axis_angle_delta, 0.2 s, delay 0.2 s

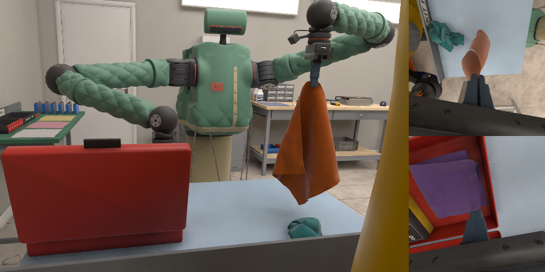R 735 -360 132, 14 1 -99, 1 100 1, 0. L 733 115 463, 0 1 -100, -96 27 1, 2. Base. Camera 1623 -450 504, -95 23 -22, 22 97 4

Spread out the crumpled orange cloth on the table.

right position: 0.0 0.1 -0.1
left position: -2.1 -5.2 2.3; rotation: -0.02 0.02 1.00 5.8; gripper: 0.0
base: 0.0 0.0 0.0
